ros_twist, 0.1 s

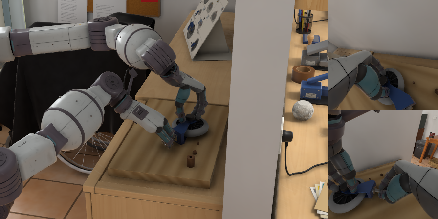R 843 -123 61, 40 41 -82, 71 -71 0, 3, tips 22 45 153, 30 67 154, 6 70 154. L 910 -17 89, -1 -2 -100, -74 -68 2, 40, tips 21 -28 153, 30 -88 155, 6 -88 154. Camera 984 -1634 916, -9 89 -45, 100 10 0

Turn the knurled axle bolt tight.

right_twist: {linear: {x: 0.000, y: 0.000, z: 0.000}, angular: {x: 0.00, y: 0.00, z: 0.00}}
right_gripper: {position: 0.000}
right_thumb: {thumb_x: 0.000, thumb_y: 0.000, thumb_z: 0.000}
right_index: {index_x: 0.000, index_y: 0.000, index_z: 0.000}
right_middle: {middle_x: 0.000, middle_y: 0.000, middle_z: 0.000}
left_twist: {linear: {x: 0.007, y: 0.008, z: 0.007}, angular: {x: 0.01, y: 0.03, z: 1.81}}
left_gripper: {position: 0.030}
left_thumb: {thumb_x: -0.002, thumb_y: -0.030, thumb_z: 0.000}
left_index: {index_x: 0.000, index_y: 0.040, index_z: 0.000}
left_middle: {middle_x: 0.000, middle_y: 0.030, middle_z: 0.000}
